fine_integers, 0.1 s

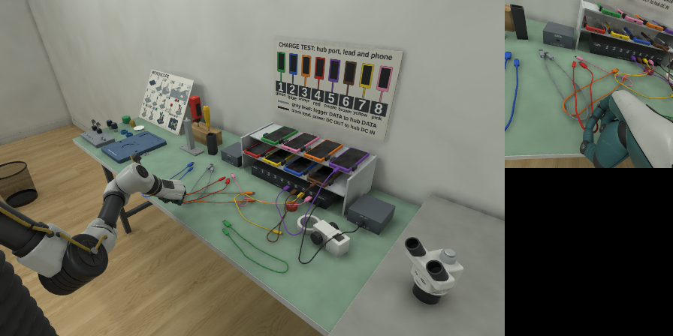R 440 -486 792, 33 10 -94, 31 -95 0, 0, tips 18 39 107, 19 51 108, 7 45 63, -10 43 56, -22 42 51. Base. Camera -438 -691 1442, 85 -7 -52, -11 -99 -4
43994,-48576,79208,-30057,-4802,-5379,0,1764,3912,10699,1907,5139,10831,677,4510,6270,-962,4272,5585,-2174,4165,5101,0,0,0

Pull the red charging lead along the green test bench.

43138,-47616,77372,-29953,-5038,-5316,0,1934,5077,9974,2188,3996,10020,675,4460,6307,-1012,4230,5596,-2116,4092,5130,5,-7,0
